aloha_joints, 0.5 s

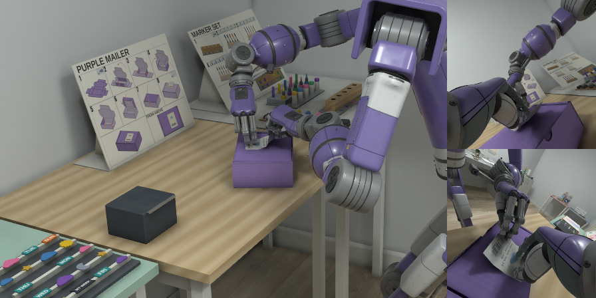R joints 94 33 -83 80 110 -68 -67, 477 -54 865, -8 0 -100, -27 96 2, 22, tips 15 28 124, 24 65 125, 6 64 125, -10 41 66. L joints 36 35 -64 127 -42 -44 76, 405 -41 887, 55 -43 -71, -69 25 -68, 0, tips 14 -42 122, 24 -52 125, 7 -56 126, -10 -43 56. Torso joints 436. Base. Camera -145 1705 1548, 35 -87 -36, -93 -35 -5
[0.624, 0.609, -1.111, 2.221, -0.740, -0.770, 1.334, 0.00, 0.014, -0.042, 0.122, 0.024, -0.052, 0.125, 0.007, -0.056, 0.126, -0.010, -0.043, 0.056, 1.643, 0.579, -1.449, 1.403, 1.923, -1.191, -1.170, 0.23, 0.015, 0.028, 0.124, 0.024, 0.065, 0.125, 0.006, 0.064, 0.125, -0.010, 0.041, 0.066, 0.436, 0.000, 0.000, 0.000]

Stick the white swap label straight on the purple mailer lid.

[0.626, 0.609, -1.110, 2.221, -0.737, -0.770, 1.333, 0.25, 0.015, -0.024, 0.123, 0.024, -0.067, 0.125, 0.007, -0.069, 0.125, -0.010, -0.042, 0.061, 1.634, 0.575, -1.451, 1.390, 1.926, -1.191, -1.182, 0.24, 0.014, 0.028, 0.124, 0.024, 0.065, 0.126, 0.007, 0.068, 0.127, -0.010, 0.041, 0.066, 0.436, 0.000, 0.000, 0.000]
